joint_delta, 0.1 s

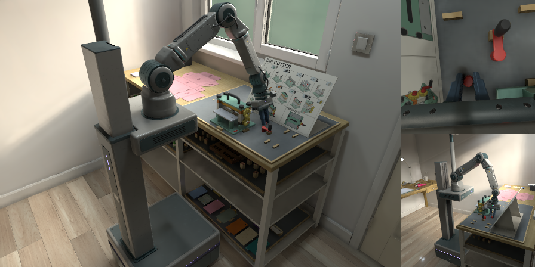R joints 6 53 -10 102 -29 24 106, 553 -192 29, -1 -34 -94, -100 2 0, 18. Torso joints 587. Base. Camera -490 -985 738, 53 67 -52, 78 -63 -2

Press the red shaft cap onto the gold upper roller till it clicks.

R515482513509505504485482 B500500500
